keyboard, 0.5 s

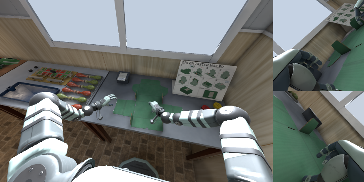R 117 669 404, -14 91 38, -32 -41 85, 32, tips 12 9 105, 12 70 105, 5 37 62, -8 34 56. L -182 636 438, 47 76 45, -54 65 -54, 49, tips 13 -9 105, 18 -70 106, 4 -70 105, -10 -70 102. Base. Camera 697, 0 76 65, 100 0 0

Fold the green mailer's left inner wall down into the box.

R> z4 L> d3 f27 w4 k10 q7 j10
